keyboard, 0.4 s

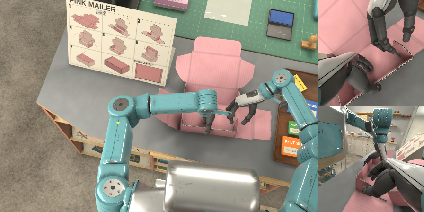R 310 1215 434, -20 81 -55, -98 -14 15, 31, tips 15 24 124, 21 70 125, 4 69 125. L 199 1250 424, 4 86 -51, -9 -51 -86, 52, tips 15 -13 124, 21 -80 126, 4 -80 125. Base. Camera 1283, 1 93 38, 100 -1 0

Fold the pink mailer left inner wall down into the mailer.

R> d5 r26 w6 k5 e9 j2 L> z17 thumb 0 1 -1 index 0 -1 0 middle 0 -1 0
